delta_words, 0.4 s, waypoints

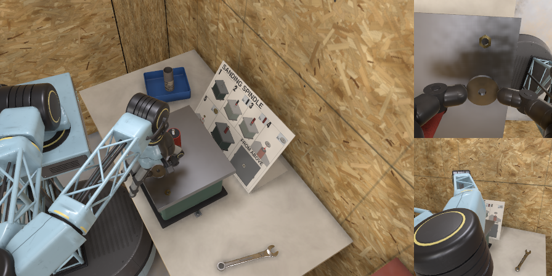R -129 938 545, 0 100 0, -87 0 -50, 36, tips 0 -32 158, 30 97 175, 0 28 160, -30 100 174. Camera 1183, 2 81 58, 100 -2 0

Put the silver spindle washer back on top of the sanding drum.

R right 7 up 61 away 16 tipaway 0 close 15t500505498i500497501m500493497r500496502
